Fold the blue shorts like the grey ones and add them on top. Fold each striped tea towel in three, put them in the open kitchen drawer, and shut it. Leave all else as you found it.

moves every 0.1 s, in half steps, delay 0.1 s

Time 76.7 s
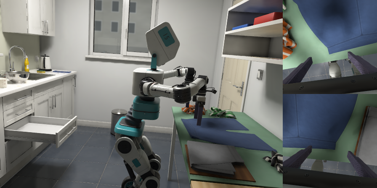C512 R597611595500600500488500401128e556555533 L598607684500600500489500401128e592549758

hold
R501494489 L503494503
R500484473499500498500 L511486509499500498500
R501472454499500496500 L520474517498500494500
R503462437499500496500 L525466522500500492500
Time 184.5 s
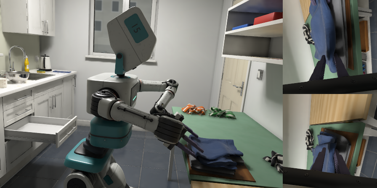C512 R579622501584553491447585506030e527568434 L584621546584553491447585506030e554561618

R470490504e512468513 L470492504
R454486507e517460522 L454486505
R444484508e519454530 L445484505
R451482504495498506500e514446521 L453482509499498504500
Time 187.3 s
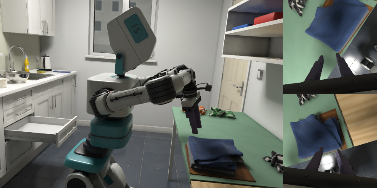C512 R572590502528596507455519413046e519532432 L580591561531595499423524441049e547547633

R508484498491474513504 L508480506493484512500e498486499
R506484498493478510500 L508484506495488510500e496482499
R504488499493482506500 L506488505496490507500
R502494501497490503500 L503494503497494505500
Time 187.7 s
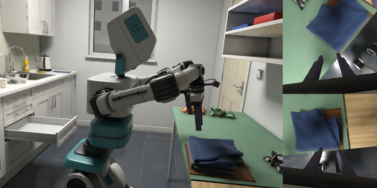C512 R574587501518598505470510405050e522532436 L581587562522597498428515432049e546545632

R502498499
hold
hold
R510506505498500501500
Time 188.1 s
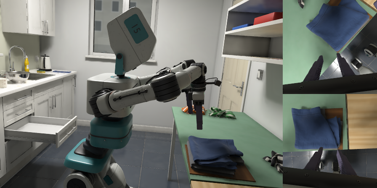C512 R574586501517598505473509404050e522532436 L582586563521598497429513431049e546544632

R522514510498498501500
R534522515499496502500
R541526519497494503500
R543526521497494503500
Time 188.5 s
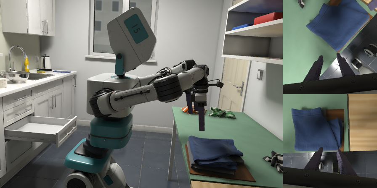C512 R580590504515599504475507404050e526534442 L582586563521598497429513431049e546544632

R542526521498494501500
R541528519498494501500
R543528521496494501500
R544526523497494503500
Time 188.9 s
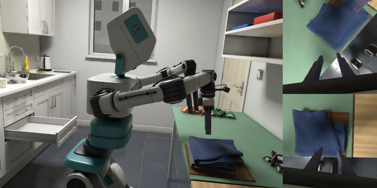C512 R589596508513599502479505402050e532537452 L582586563521598497429513431049e546544632

R543526521499494502500
R543528519498494501500
R543526521498494501500
R544526523496494501500
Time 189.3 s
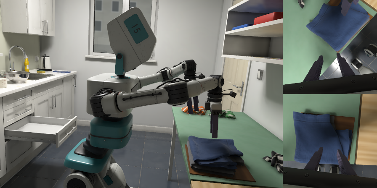C512 R598602513510599501484503401050e537542463 L582586563521598497429513431049e546544632

R543526521496494501500
R541530519498494501500
R536532517498496501500
R526542511
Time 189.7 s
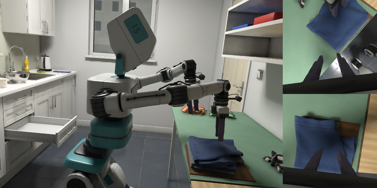C512 R607608518508600499488500401050e539547479 L582586563521598497429513431049e546544632

R516550506
R513554501
R513552502
R509544504
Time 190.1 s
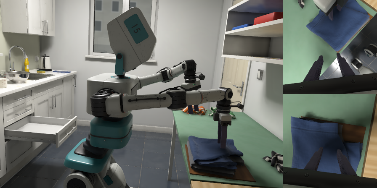C512 R611619519508600499488500401050e540554483 L582586563521598497429513431049e546544632

R507532502
R504518501
hold
hold
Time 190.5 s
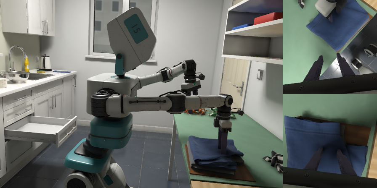C512 R612624519509600498488500401050e540556485 L581586563521598497429513431049e546544632

hold
R501490502
R501474502
R502456501
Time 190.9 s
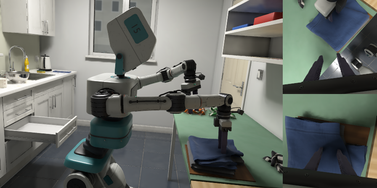C512 R612622519509600499488500401050e540555485 L582586563521598497429513431049e546545632

R502442499
R504438499 L500500500
R505438496499500498506
R516444491500498494500
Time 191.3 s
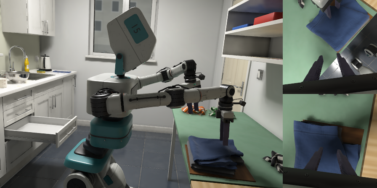C512 R613609519509600499488500401050e539549488 L582586563521598497429513431049e546545632

R527450486499500490510
R527458486499500490500
R522470490498500492500
R513484494498500494500e498492507
